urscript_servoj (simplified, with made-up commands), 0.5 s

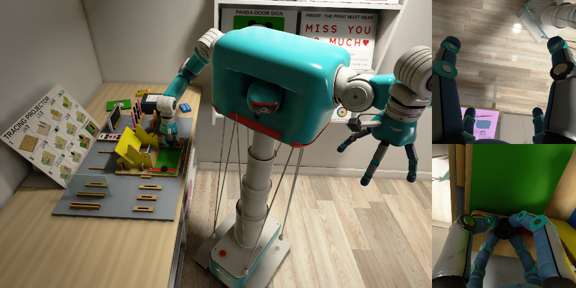R joints -27 47 -9 130 37 -89 112, 179 -390 54, 0 0 -100, 7 -100 0, 22, tips 0 -17 122, 17 0 123, 0 18 121, -17 0 123. L joints 10 110 19 127 -56 99 -45, 265 391 464, 0 0 -100, 0 -100 0, 126, tips 0 73 123, 73 0 123, 0 -73 123, -73 0 123. Torso joints 600. Base. Camera 829 377 862, -61 -47 -63, -62 78 2
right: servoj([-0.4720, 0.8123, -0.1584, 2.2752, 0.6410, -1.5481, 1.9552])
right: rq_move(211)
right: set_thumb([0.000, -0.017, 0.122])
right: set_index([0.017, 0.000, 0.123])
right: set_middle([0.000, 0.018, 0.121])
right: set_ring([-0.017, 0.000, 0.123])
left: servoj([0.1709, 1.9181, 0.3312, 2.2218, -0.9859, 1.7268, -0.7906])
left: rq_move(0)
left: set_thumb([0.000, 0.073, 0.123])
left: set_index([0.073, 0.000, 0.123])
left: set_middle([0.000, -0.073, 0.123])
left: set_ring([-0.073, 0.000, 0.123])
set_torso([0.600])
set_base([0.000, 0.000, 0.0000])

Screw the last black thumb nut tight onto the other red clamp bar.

right: servoj([-0.4781, 0.7819, -0.1322, 2.2764, 0.6292, -1.5762, 2.0304])
right: rq_move(241)
right: set_thumb([0.000, -0.004, 0.116])
right: set_index([-0.003, -0.001, 0.112])
right: set_middle([0.000, 0.003, 0.114])
right: set_ring([0.002, -0.001, 0.112])
left: servoj([0.1716, 1.9187, 0.3320, 2.2238, -0.9849, 1.7262, -0.7884])
